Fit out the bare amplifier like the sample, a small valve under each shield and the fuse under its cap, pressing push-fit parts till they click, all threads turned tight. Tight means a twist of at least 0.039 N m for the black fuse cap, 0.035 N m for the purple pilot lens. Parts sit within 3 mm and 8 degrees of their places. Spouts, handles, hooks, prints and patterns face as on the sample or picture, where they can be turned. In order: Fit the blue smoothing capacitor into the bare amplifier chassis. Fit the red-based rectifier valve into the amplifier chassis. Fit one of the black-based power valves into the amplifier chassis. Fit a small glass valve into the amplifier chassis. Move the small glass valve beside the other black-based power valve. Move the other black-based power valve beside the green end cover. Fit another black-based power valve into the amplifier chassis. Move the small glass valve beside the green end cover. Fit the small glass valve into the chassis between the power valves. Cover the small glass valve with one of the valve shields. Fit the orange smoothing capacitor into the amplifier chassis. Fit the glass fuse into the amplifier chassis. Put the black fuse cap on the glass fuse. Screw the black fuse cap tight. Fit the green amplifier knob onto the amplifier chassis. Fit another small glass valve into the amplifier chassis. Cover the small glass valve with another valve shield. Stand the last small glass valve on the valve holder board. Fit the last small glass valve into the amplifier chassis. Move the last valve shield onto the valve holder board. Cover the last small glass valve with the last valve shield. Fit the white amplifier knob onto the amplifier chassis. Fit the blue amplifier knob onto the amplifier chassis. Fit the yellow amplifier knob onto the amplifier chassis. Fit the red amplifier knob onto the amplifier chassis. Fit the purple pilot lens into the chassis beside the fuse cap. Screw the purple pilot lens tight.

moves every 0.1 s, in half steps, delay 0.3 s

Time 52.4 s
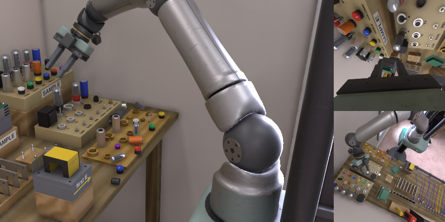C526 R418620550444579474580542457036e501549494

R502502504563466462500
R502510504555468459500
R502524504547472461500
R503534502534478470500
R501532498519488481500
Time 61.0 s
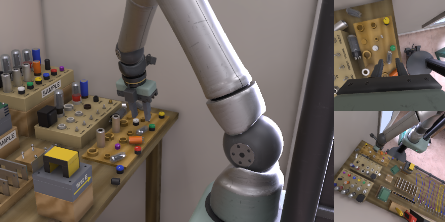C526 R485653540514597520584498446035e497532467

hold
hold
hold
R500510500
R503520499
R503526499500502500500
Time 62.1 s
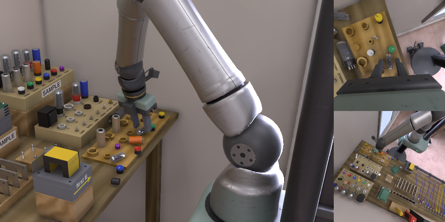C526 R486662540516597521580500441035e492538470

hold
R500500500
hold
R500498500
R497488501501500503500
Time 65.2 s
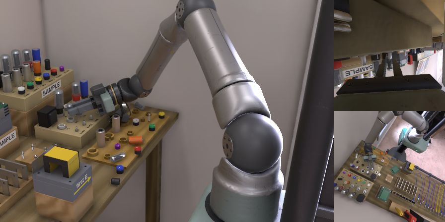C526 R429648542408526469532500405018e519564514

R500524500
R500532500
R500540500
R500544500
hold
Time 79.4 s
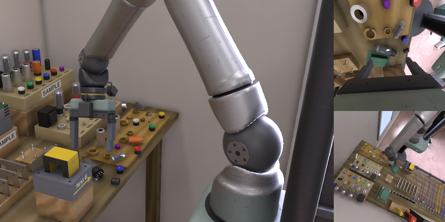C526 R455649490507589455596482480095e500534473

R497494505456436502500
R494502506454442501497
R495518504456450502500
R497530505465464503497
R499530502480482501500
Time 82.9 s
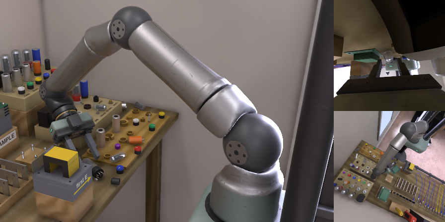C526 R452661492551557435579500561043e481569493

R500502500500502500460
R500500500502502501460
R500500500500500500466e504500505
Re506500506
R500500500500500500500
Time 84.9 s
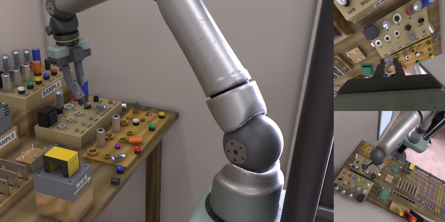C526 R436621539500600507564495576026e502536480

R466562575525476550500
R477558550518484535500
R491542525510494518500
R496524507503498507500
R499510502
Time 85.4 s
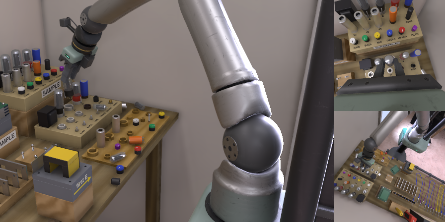C526 R426630560454585525548500588026e512538490

hold
R501502498
hold
hold
R500510500502500501500
R498518499
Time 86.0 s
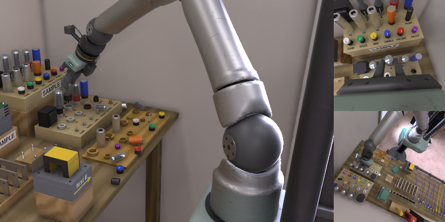C526 R425634562449582526546500589026e515541495

R500518500
R500512500
R500510500
R500510500
hold
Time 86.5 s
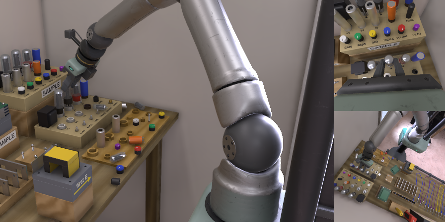C526 R425638562449582527546500589026e514543496

R502506501
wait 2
R502504501
R502502501498500499510
R502502501498500499509
hold
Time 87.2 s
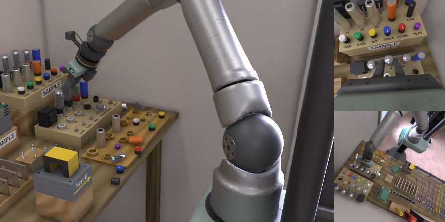C526 R425638562448581527546500589026e514543497

hold
R500498500
R500490500
R500476500
R500456500501498498500
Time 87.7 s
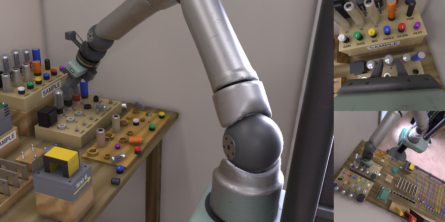C526 R425638562449582526546500589035e514543497

R500442500501496498500
R498448499502484494500
R497462501501468487500
R497482501500452481500
R496494500501438479503
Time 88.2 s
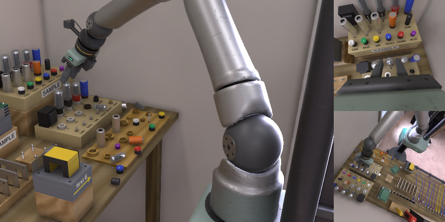C526 R425628562449582525543499590035e516540494

R497502501500432481500
R497502498500430486500
R498502499498428489500
R498504499495428492500
R497508498495434497500
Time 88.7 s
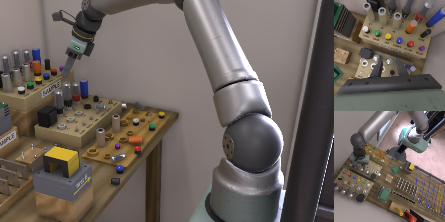C526 R424624562458591498484495599038e515552505

R497510498496446500500
R498516499496464500500
R500520500498480499500
R500512500500492500500
hold
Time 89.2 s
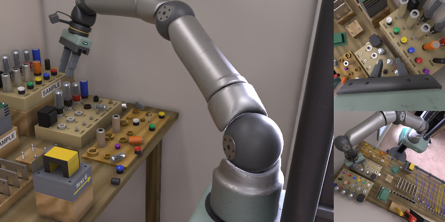C526 R424627562469591474435500576038e505571512

R500502500
hold
R500498500500500500500
R500488500502496501500
R500482500507488500500
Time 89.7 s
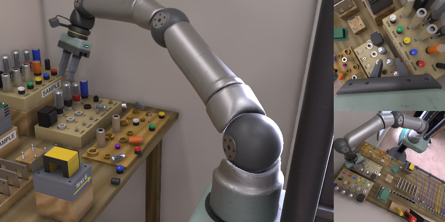C526 R424629562470591473432500573038e504573513

R500482500516472501500
R500490500523456501500
R502496501527442498500
R502500501528434497500
R500502500528432497500
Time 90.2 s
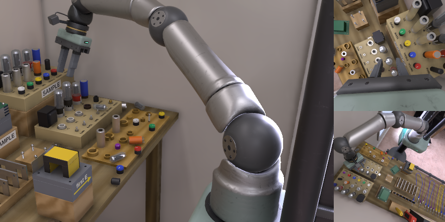C526 R424625562474593476422494562038e503572511

R502500504527432496500
R502500501524432492500
R500504500521432490500
R502506501518436490500e491502496
R501512503514446490500
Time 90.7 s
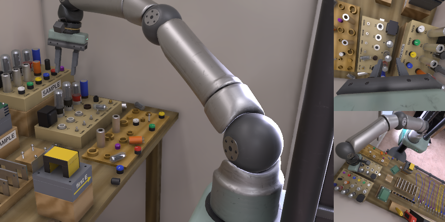C526 R424625562490599491401489494038e498570507

R502518501510464492500
R498520499505482496500
R502512501501492498500
R500506500500498500500
hold
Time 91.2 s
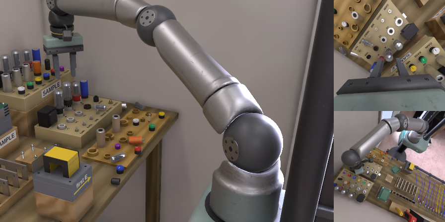C526 R425629562500600500412500453038e496570506

hold
R502510501
R502522501
R502528501
R500528500
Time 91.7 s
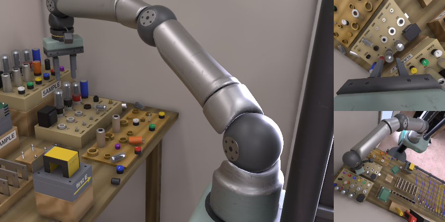C526 R425630562500600500412500452038e496570507

R500526500
R500526500
R500520500
R500512500
R500506500
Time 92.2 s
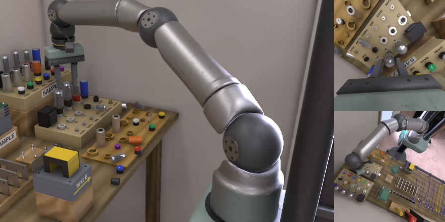C526 R425638562500600500412500452038e497572508

hold
hold
R500500500500500500462
hold
hold
hold
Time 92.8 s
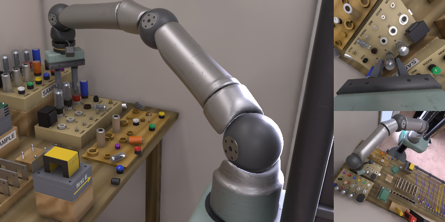C526 R425639563500600500412500452038e497573508

R498500499500504500500
R498500499500522500500
R498500499500542500500
R498500499500562500500
R500500500499578502500
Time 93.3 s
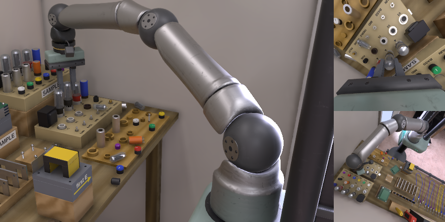C526 R425639563500600500409500459026e497572508

R500500500499584502500
R500500500500584500500
R498500499500584500500
R500500500502584501500
R500500500500584500500
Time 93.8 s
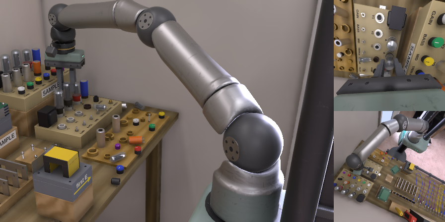C526 R425639562500600500404500528026e495571506

R499500502500584500500
R499500502500584500500
R500500500500584500500
R502500501500584500500
R502500501501584498500e496498495
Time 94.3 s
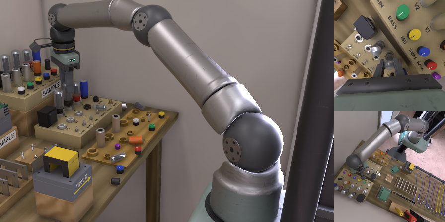C526 R425639562500600500447500585026e493570504

R502500501501584498500
R502500501500584500500
R502500501500584500500
R502500501501582498500
R502500501501570498500
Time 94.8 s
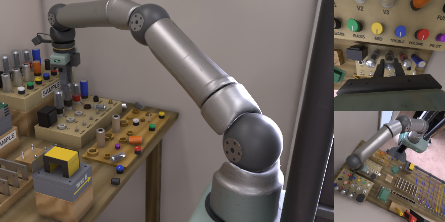C526 R425639562499600500532501595026e492568502

R502500501501554498500
R502500501499530497500
R502500501499510497500
hold
hold
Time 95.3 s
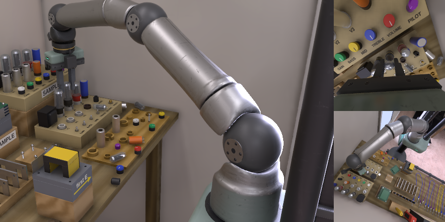C526 R425639562499600500577501564026e490568501

R503500499501498498510
R503500499501498498509
hold
hold
R500494500500500500500
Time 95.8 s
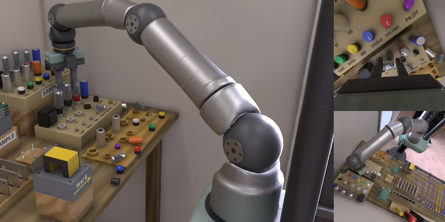C526 R425639562500600500578500562036e490568500

R500480500
R500464500500496500500
R500452500500488500503
R499458502500482500500
R499476502500476500500
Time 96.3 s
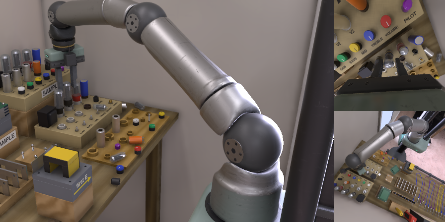C526 R425637562500600500578500563035e490567500

R500494500500480500500
hold
R500500500500498500500
hold
hold
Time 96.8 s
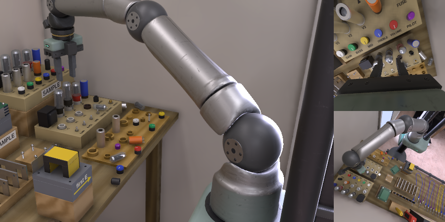C526 R425629563500600500567500575038e490566500

R500490500500496500500
R500482500500488500500
R498482499500470500500
R500488500500452500500
R500494500500440500500
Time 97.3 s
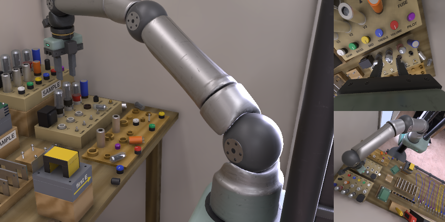C526 R425627563500600500563500578038e490566500

R500496500500432500500
R498500499500428500500
R500502500500430500500
R500506500500436500500
R500512500500446500500
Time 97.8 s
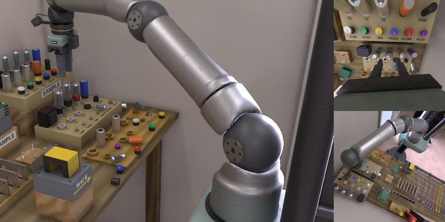C526 R425625562500600500511500599038e491566501

R500516500500464500500
R500518500500482500500
R500514500
R500506500500498500500
hold
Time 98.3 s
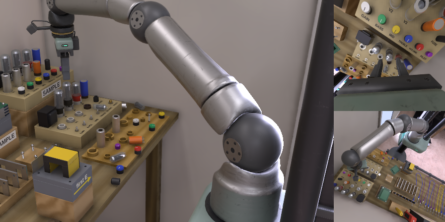C526 R425628563500600500470500595038e492567502

hold
R500510500
R500520500
R502526501
R502528501
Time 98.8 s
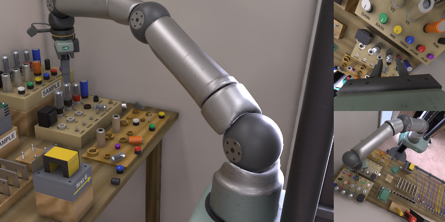C526 R425630562500600500468500595038e492567502

R500528500e505508508
R500526500e505508508
R500520500e502506504
R498512499
hold
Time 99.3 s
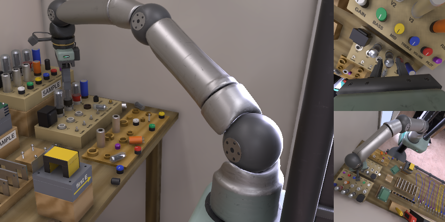C526 R425638563500600500468500595038e493569503

hold
R500500500500500500462
hold
hold
R500500500
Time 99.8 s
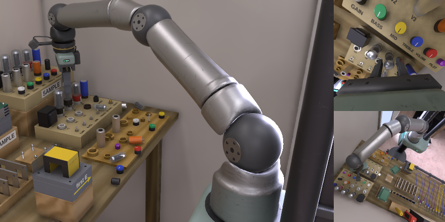C526 R425639562500600500468500595038e493569504

R500500500500504500500
R500500500500518500500
R500500500500534500500
R500500500500550500500
R500500500500562500500
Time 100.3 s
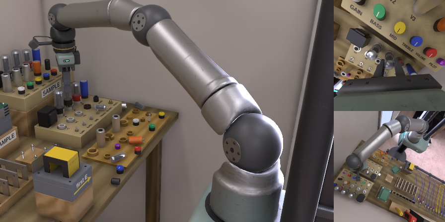C526 R425639563500600500471500596026e493569504

R500500500500568500500
R500500500500566500500
R500500500500556500500
R500500500500544500500
R500502500500524500500
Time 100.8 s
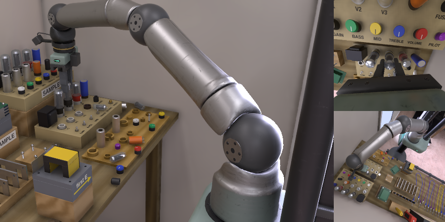C526 R425639563500600500530500595026e491569502

R500504500
R500516500
R500530500
R500542500
R500550500
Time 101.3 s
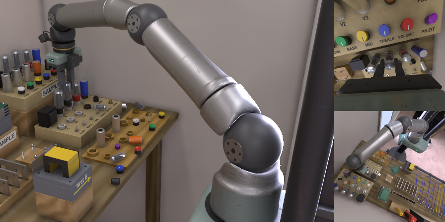C526 R425640563500600500549500587026e490568501

R499554502
hold
hold
R499530502
R499508502
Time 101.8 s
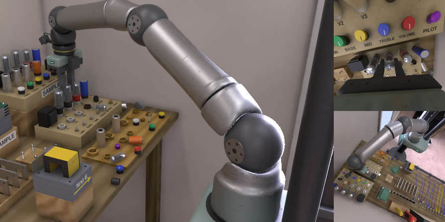C526 R425641562499600501549500587026e490569501

R499504502
R500502500500500500510
hold
hold
hold
